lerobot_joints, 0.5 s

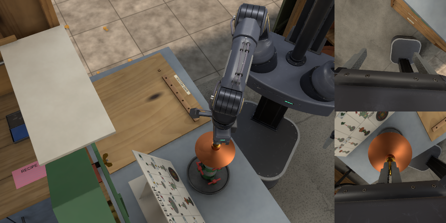R joints -26 51 -20 48 -5 87 76, 601 -92 317, 0 0 -100, -88 -47 0, 5. L joints -8 12 -9 98 -19 70 5, 423 282 301, 0 0 -100, 0 -100 0, 110. Torso joints 585. Base. Camera 1114 30 1306, -45 -27 -85, -53 85 0
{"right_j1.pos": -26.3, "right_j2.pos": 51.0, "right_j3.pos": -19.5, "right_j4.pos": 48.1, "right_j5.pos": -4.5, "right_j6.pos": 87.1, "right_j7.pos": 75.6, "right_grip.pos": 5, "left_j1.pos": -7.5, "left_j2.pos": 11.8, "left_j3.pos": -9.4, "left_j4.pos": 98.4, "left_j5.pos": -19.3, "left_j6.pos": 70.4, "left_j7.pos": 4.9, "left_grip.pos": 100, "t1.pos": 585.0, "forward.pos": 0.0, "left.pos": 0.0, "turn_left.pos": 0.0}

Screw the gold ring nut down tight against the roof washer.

{"right_j1.pos": -28.7, "right_j2.pos": 51.8, "right_j3.pos": -25.6, "right_j4.pos": 48.3, "right_j5.pos": 0.2, "right_j6.pos": 86.8, "right_j7.pos": 106.6, "right_grip.pos": 40, "left_j1.pos": -7.6, "left_j2.pos": 11.7, "left_j3.pos": -9.4, "left_j4.pos": 98.4, "left_j5.pos": -19.3, "left_j6.pos": 70.4, "left_j7.pos": 4.9, "left_grip.pos": 100, "t1.pos": 585.0, "forward.pos": 0.0, "left.pos": 0.1, "turn_left.pos": 0.0}
